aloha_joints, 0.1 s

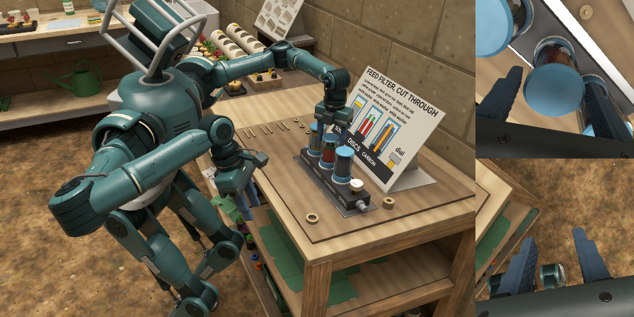R joints 122 69 -99 126 -86 89 57, 405 -269 237, 35 0 -94, 0 -100 0, 39. L joints 102 41 -97 88 -81 92 119, 511 216 158, 0 1 -100, 96 -30 0, 66. Torso joints 333. Base. Camera 641 -915 834, -31 77 -55, 94 35 -4
[1.777, 0.722, -1.688, 1.543, -1.419, 1.600, 2.085, 0.60, 2.121, 1.200, -1.726, 2.206, -1.497, 1.548, 0.999, 0.35, 0.333, 0.000, 0.000, 0.000]

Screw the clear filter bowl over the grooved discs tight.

[1.777, 0.722, -1.688, 1.543, -1.420, 1.600, 2.087, 0.44, 2.121, 1.200, -1.726, 2.206, -1.497, 1.548, 0.999, 0.35, 0.333, 0.000, 0.000, 0.000]
